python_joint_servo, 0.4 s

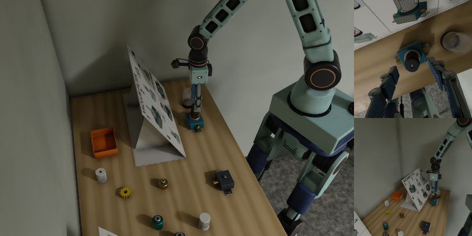R joints 50 24 -3 122 1 34 157, 273 -320 124, -1 0 -100, -51 -86 1, 64. Torso joints 438. Camera 929 428 1001, -43 -57 -70, -80 60 1
arm.servo_j([0.873, 0.425, -0.049, 2.130, 0.023, 0.590, 2.739])
arm.gripper.move(0.064)
torso.move(0.438)

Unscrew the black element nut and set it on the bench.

arm.servo_j([0.807, 0.459, -0.128, 2.134, 0.098, 0.558, 2.832])
